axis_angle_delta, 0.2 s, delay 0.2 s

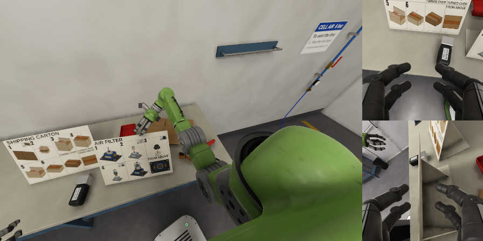R 609 -68 280, -8 79 -61, 81 -31 -50, 45, tips 18 -31 147, 18 30 147, -18 30 146, -18 -30 147. L 440 489 232, 61 -10 -79, -17 -98 0, 41, tips 18 28 147, 18 -28 147, -18 -28 147, -18 28 147. Base. Head -31 46. Camera 102 -41 823, 59 -36 -72, -52 -85 0

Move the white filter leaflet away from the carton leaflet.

right position: -0.2 1.6 -1.3; gripper: 3.7; thumb: 0.0 0.4 -0.1; index: 0.0 -0.5 -0.1; middle: 0.0 -0.5 -0.1; ring: 0.0 0.5 -0.1
left position: 0.0 0.0 0.0; gripper: 4.0; thumb: 0.0 0.0 -0.1; index: 0.0 0.0 0.0; middle: 0.0 0.0 0.0; ring: 0.0 0.0 0.0
base: 0.0 0.0 0.0
